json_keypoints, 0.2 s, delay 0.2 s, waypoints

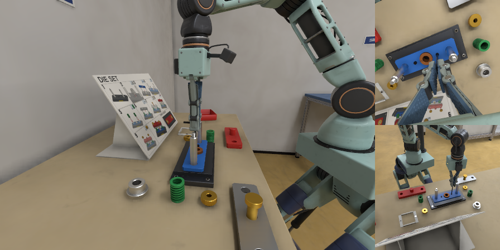R 514 34 138, 1 0 -100, 34 94 1, 4. Base. Camera 565 467 272, -7 -95 -30, -100 7 -1
{"arm": {"points": [513.0, 33.2, 257.6, 509.7, 22.5, 137.6, 517.9, 44.9, 137.7]}, "base": [0.0, 0.0, 0.000]}

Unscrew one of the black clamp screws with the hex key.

{"arm": {"points": [512.8, 34.4, 258.0, 504.2, 31.2, 137.9, 523.3, 37.0, 138.1]}, "base": [0.6, -0.1, 0.000]}
